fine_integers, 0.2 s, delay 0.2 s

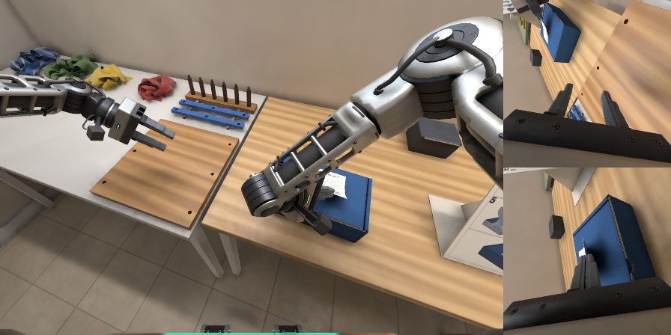R 367 -181 126, 35 -78 -52, -59 25 -77, 0. L 510 232 157, -1 -77 -64, 1 64 -77, 50. Base. Head 0 52. Camera 115 0 541, 62 0 -79, 0 -100 0
36716,-18084,12579,11449,-24745,15291,9,50954,23215,15692,-204,-28455,13289,5010,0,0,0,-3,9053

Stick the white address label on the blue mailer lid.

36202,-17840,10628,11453,-24832,15201,1509,50945,23202,15700,-205,-28451,13289,5010,4,-5,1,1,9047
